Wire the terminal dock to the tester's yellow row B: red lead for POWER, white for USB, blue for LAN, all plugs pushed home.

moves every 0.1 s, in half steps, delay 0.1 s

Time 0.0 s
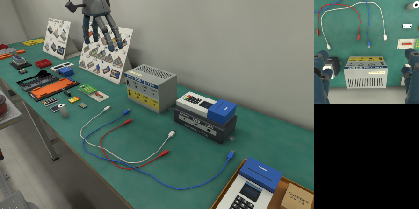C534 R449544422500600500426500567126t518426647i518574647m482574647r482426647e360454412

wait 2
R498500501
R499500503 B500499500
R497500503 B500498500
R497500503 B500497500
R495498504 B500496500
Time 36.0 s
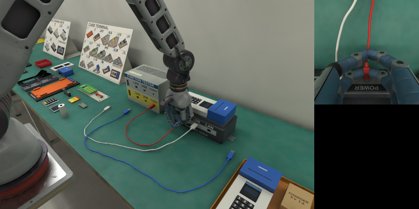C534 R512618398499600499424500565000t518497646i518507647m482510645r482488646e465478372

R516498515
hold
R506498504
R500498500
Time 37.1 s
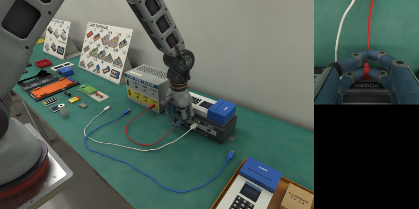C534 R513617399500600500424500565000t518497646i518507647m482510645r482488646e465478372

Rt500486500i500509499m500507500r500495500
Rt500485501i500513500m500509501r500493501
Rt500486502i500515502m500509501r500493501
Rt500495501i500507501m500505501
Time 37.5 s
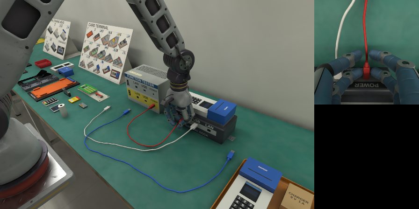C534 R513617399500600500424500565010t518486646i518512645m482515646r482485646e465478372

Rm500501500r500499500
R500496500t500499500i500502500m500502500r500498500
R497480497t500495500i500505500m500505500r500495500
R492464497i500506500m500506500r500494500
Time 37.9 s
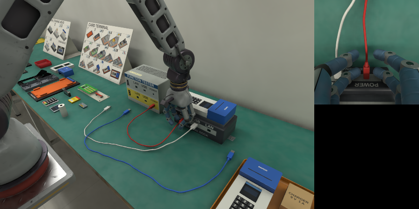C534 R513617399500600500424500565024t518480647i518520646m482520646r482480647e465478372

R478462504500498500500t500496500i500504500m500504500
R461470515
R442480526501496502500
R429488533
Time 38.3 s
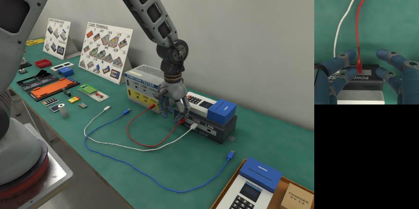C534 R507609401501600500423500564034t518475647i518525647m482525647r482475647e459472370

R416494538500498500500
R410498540500496500500
R409500543
R409502541501498502500
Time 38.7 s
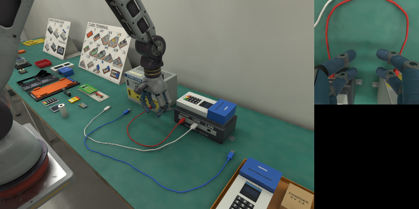C534 R489608409501600500422500562034t518475647i518525647m482525647r482475647e449468374

R407500542501496502500
R407500542
R409504543500498500500
R413510541500496500500
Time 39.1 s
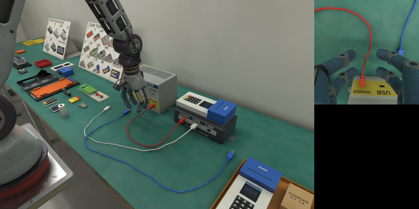C534 R472608417500600500421500561034t518475647i518525647m482525647r482475647e439465380

R422518536
R436524529501496502500
R452526520
R469522514501498502500
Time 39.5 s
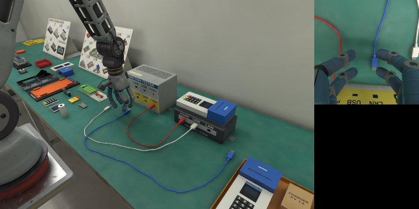C534 R454613425501600500419500558034t518475647i518525647m482525647r482475647e431466387

R484512508
R495504504
hold
hold
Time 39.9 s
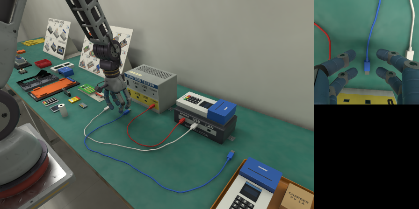C534 R451615426500600500419500558034t518475647i518525647m482525647r482475647e430467390

R505514507t500502500i500498500m500498500r500502500
R507530512498502501500i500499500m500499500
R507538512496504501500t500509498i500488497m500488497r500512497
R505536509496504501500t500502500i500499500m500499500r500501500
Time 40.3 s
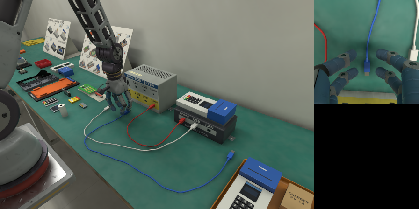C534 R451618428500600500419500559031t518476647i518524646m482524646r482476647e432470393

R505532507499504503500t500504499i500495499m500495499r500505499
R501526502499504503500t500498500i500503501m500503501r500497501
R500520500t500499501
R501518502t500498501i500502501m500502501r500498501
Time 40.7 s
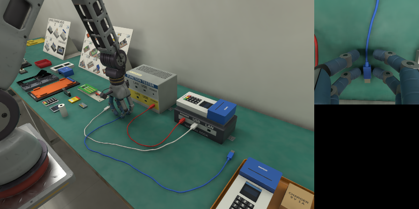C534 R452625429498600497421500561023t518480646i518519646m482519646r482481646e435475398

R500512500
Rm500501501r500499501
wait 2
Rt500504500i500497500m500498501r500501501
Rt500505500i500495500m500497501r500503501
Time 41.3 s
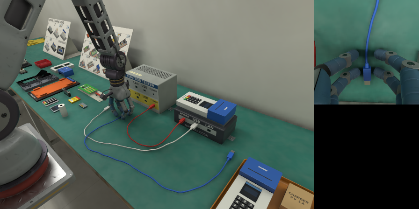C534 R452626429498600498421500561026t518479647i518521646m482520646r482480646e436476399

Rt500505500
Rt500505500i500495500m500496501r500504501
Rt500505500i500495500
Rt500505500i500495500m500495500r500505500
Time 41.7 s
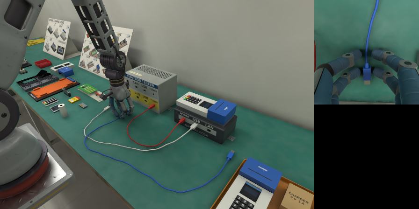C534 R452626429499600498421500561015t518485647i518516646m482520646r482480646e436476399

Rt500505500i500495500m500494500r500505500
Rt500505500i500495500r500505500
Rt500505500i500495500m500495500r500505500
Rt500505500i500495500m500495500r500505500
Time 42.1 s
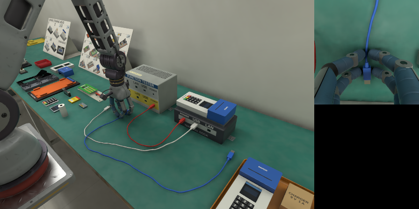C534 R452626429499600499421500561003t518491647i518510647m482517647r482482647e436476399

Rt500505500i500495500m500495500r500505500
Rt500506500i500494500m500495500r500505500
Ri500493499m500494500r500505500
Ri500492499m500499500r500500499
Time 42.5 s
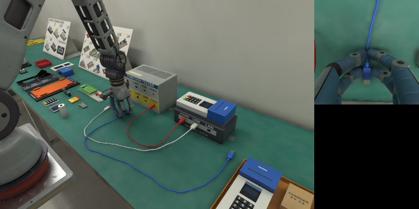C534 R452626429498600498421500561000t518495648i518508648m482515647r482486647e436476399

Rt500514493i500481491m500482493r500517493
Rt500525485i500467479m500468482r500532483
Rt500532478i500457467m500459472r500541473
Ri500458469m500460474r500540474
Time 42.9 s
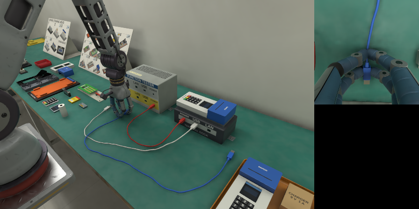C534 R452626430498600498421499561000t518497647i518506648m482513647r482488646e436476399

R502506499t500529480
R503500501499502498500
R505488507501506497500
R508470514501506497500
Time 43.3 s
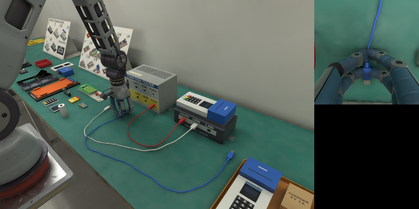C534 R452626430498600498421500562000t518498647i518507648m482512646r482488646e436476399

R514462525501506497500i500458468
R520464537501506497500
R522476541502506499500
R518488536504506499500
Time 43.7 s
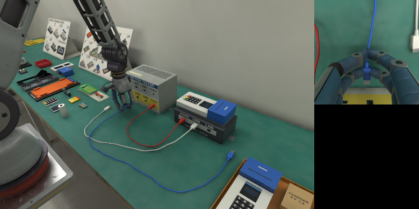C534 R455619435499600499424500565000t518498647i518507648m482512646r482488646e434473397

R513498523
R506500511
hold
hold
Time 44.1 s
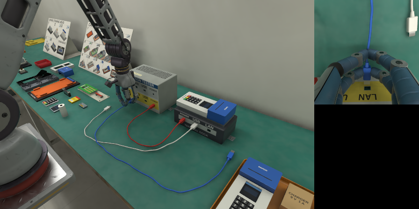C534 R458618440500600500426500567000t518498647i518507648m482512646r482488646e434474397

hold
R504500505500498500500
R510498509500494500500
R510500509
R507500508
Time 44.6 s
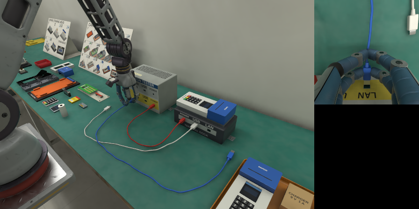C534 R459618441500600500425500566000t518498647i518507648m482512646r482488646e435474398

R507500508
R510498509
R514500514
R515498518
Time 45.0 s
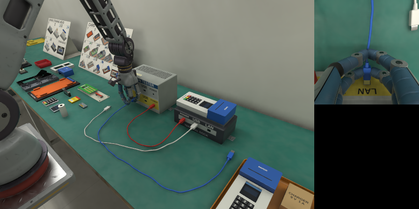C534 R460618443500600500424500565000t518498647i518507648m482512646r482488646e436475398

R516498520
R516498520
hold
hold
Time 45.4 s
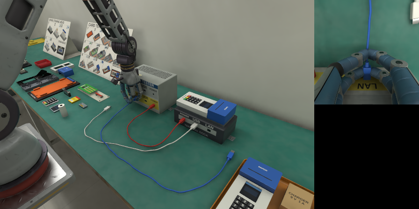C534 R463617445499600499424500565000t518498647i518507648m482513646r482488646e437477399

R504500505
R500500500
R500500500
R500500500
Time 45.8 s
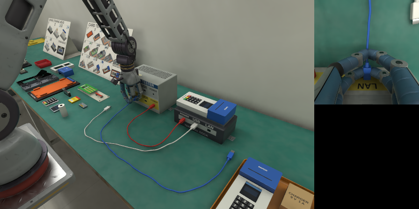C534 R462617445500600500424500565000t518498647i518507648m482513646r482488646e436476399

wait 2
Rt500525483i500462473m500464478r500535478
Rt500509492i500480487m500479489r500520490
Rt500490499i500504497m500500499r500500499
Rt500483500i500513499m500507500r500492500
Rt500484501i500514501m500508500r500491500
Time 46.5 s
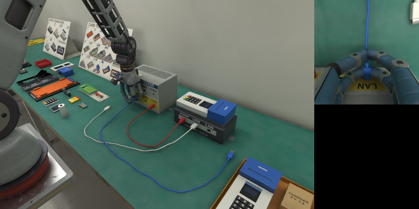C534 R462617445500600500424500565000t518494646i518506646m482514646r482487646e436476399

Rt500491501m500507501r500492501
Rm500503500r500497500
hold
R497490499t500497500i500504500m500503500r500497500
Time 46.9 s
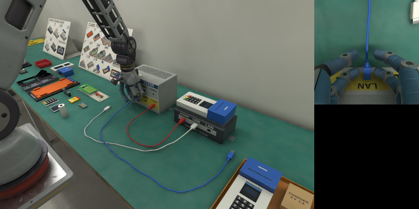C534 R462617445500600500424500565024t518480647i518519647m482521647r482479646e436476399

R496470495t500495500i500505500m500504500r500496500
R485460493500498500500t500496500
R467464491500496500500
R446474488500494500500
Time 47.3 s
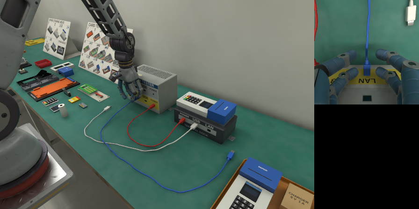C534 R462613444500600500424500565031t518476647i518523647m482524647r482476646e434473396

R428484485500492500500
R414494481498492501500
R405502480498494501500
R407514482500494500500
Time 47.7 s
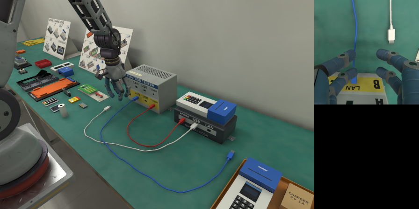C534 R447609441500600500421500561034t518475647i518525647m482525647r482475646e425467393

R419522484501494502500
R439526485501494502500
R457524488500492500500
R474518495
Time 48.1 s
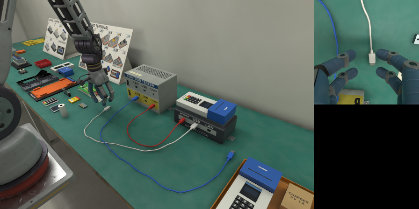C534 R429612437500600500418500558034t518475647i518525647m482525647r482475646e417466394

R489508498
hold
R500500500
hold
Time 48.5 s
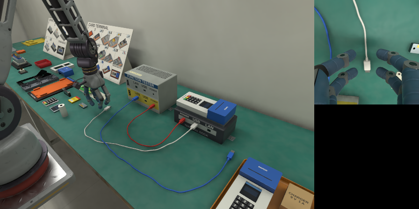C534 R426615436501600500417500556034t518475647i518525647m482525647r482475646e415467396

R503508503499498503500t500503500i500497500m500497500r500503500
R506522511t500508498i500490497m500490497r500509498
R509534514496498501500t500502500i500499500m500499500r500500501
R506538511t500503499i500496499m500497499r500503499
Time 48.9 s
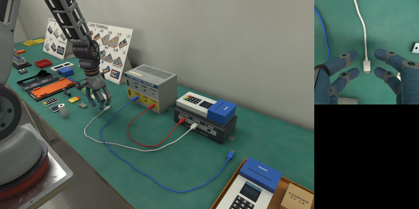C534 R427617437499600500416500555027t518478646i518521646m482521646r482478646e417469398

R505534507498498501500t500498501i500503501m500503502r500498501
R503528503499498503500m500502501
R503524501
R500522500498500501500
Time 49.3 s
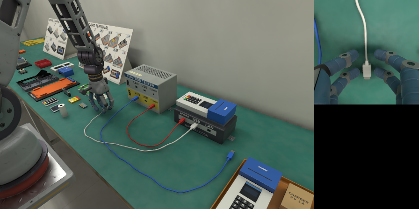C534 R428625439498600498416500554026t518479647i518521646m482522647r482479646e419474404

R498516501
hold
R500512500r500500501
hold
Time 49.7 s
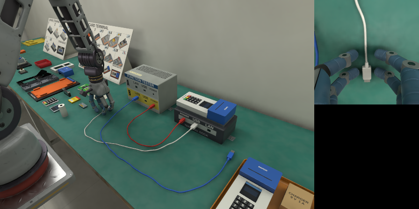C534 R428626439499600498416500554027t518479647i518522646m482522646r482478646e419476406

hold
Rt500504500i500497500m500498501r500502501
Rt500505500i500496500m500497501r500503501
Rt500506500i500496500
Rt500505500i500496501m500496501r500504501
Rt500505500i500496501
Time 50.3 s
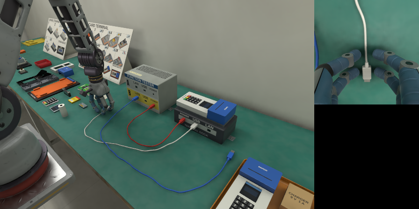C534 R428626439499600498416500554018t518484647i518518646m482521646r482478646e419476406

Rt500505500i500495500m500496500
Rt500505500i500494500m500495500r500505500
Rt500505500i500494500
Rt500505500i500494500m500495500r500505500
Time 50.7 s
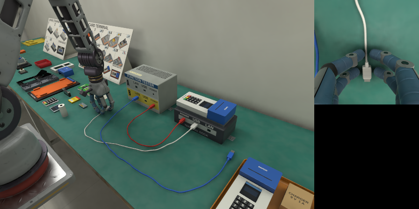C534 R428626439499600498416500554008t518490647i518513647m482521647r482479647e419476406

Rt500505500i500494500m500495500r500505500
Rt500506500i500494500m500495500
Rt500506499i500493499m500495500r500505500
Ri500493499m500495500r500505500
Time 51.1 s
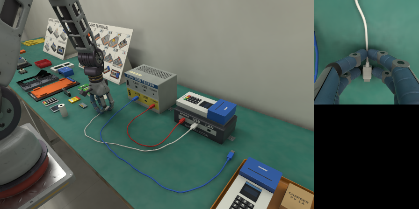C534 R428626439499600498416500554000t518495647i518508647m482518647r482480647e419476406

Rt500505499i500492499m500495500r500505500
Rt500503499i500497499m500495500r500505500
Rt500508496i500489495m500492497r500508497
Rt500519489i500474485m500476488r500524489
Rt500528482i500461473m500464478r500536479
